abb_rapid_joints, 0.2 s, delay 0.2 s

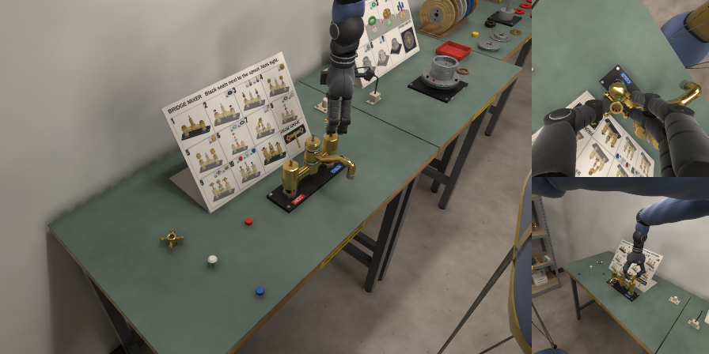R joints 98 63 -117 121 -70 -8 25, 590 -400 168, 0 0 -100, -50 87 0, 29, tips 0 -26 176, 15 25 178, -15 25 178. Torso joints 900. Camera 313 507 844, 34 -64 -69, -88 -47 0
MoveAbsJ [97.6,63.4,-117.4,120.9,-70.2,-7.8,25.4], vmax, fine, tool0;
g_MoveTo 28.7;
Set_thumb [0.0,-26.1,176.1];
Set_index [15.2,25.2,177.9];
Set_middle [-15.2,24.9,177.5];
Set_torso [900.2];

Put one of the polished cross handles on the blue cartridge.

MoveAbsJ [96.6,63.2,-117.6,120.4,-69.4,-8.5,24.2], vmax, fine, tool0;
g_MoveTo 13.7;
Set_thumb [0.0,-12.5,171.5];
Set_index [15.2,15.2,174.9];
Set_middle [-15.2,14.9,174.5];
